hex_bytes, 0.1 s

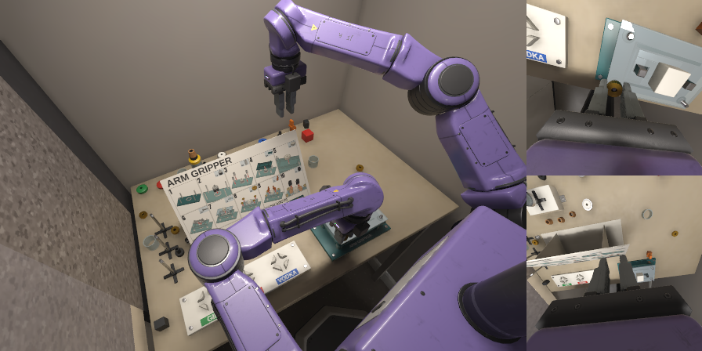R 34 394 565, 0 100 0, 89 0 45, 21. L 188 654 312, 0 100 0, 86 0 51, 26. Base. Camera 747, -5 77 64, 100 7 0

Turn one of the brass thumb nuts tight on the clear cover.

800800800800800800C627FC7FE8028017FEA91FEB800800800
